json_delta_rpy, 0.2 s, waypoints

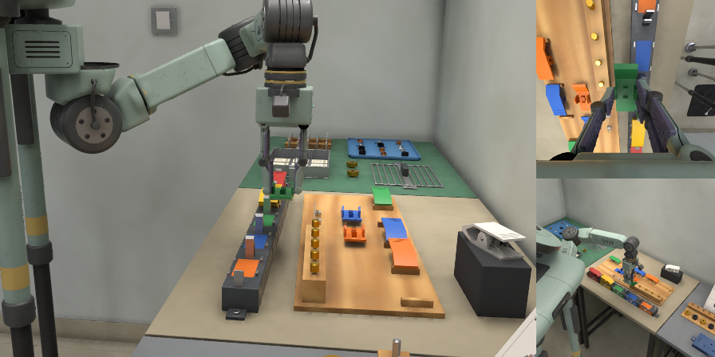R 533 -287 119, 0 -1 -100, -94 35 0, 34. Base. Camera 287 -1147 350, 24 94 -25, 97 -25 1

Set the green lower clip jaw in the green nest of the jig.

{"arm": {"position": {"x": -14.4, "y": 43.0, "z": -8.0}, "rotation": {"roll": 0.4, "pitch": 0.5, "yaw": 0.1}, "grip": 0.00}, "base": {"forward": -0.2, "left": 0.1, "turn_left": 0.0}}
